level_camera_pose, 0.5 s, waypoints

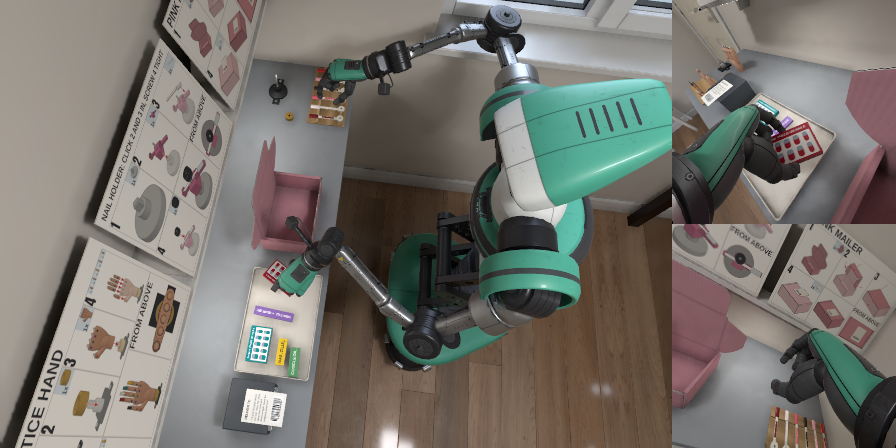R 12 1055 809, -37 92 -11, -92 -35 18, 17, tips 15 24 124, 15 69 126, 6 43 75, -10 40 66, -22 39 60. L -103 1234 355, -25 95 20, 60 -1 80, 35, tips 15 -12 125, 15 -80 126, 6 -45 63, -10 -42 56, -22 -41 51. Base. Camera 1324, 3 92 38, 100 -3 0
R503764452463592489408465518017t500500500i500500500m500500500r500500500l500500500 L474809339475595520560499580035t500500500i500500500m500500500r500500500l500500500 B500500500

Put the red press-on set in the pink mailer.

Rt500500501l501500499 L476800368489595531592499539020t501488499i501512499
